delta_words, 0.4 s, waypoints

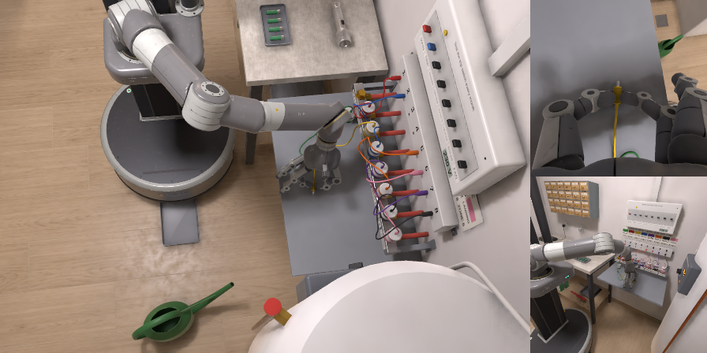R 251 1567 486, -10 87 -48, -99 -6 9, 6, tips 0 -17 157, 30 96 176, 0 12 161, -30 109 168. Base. Camera 1597, 6 95 31, 100 -6 0

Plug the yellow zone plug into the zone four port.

R left 50 up 4 near 13 tipnear 4 cw 5 tipright 7 close 6t500512493i500497501m500480487r500486507 B500500500
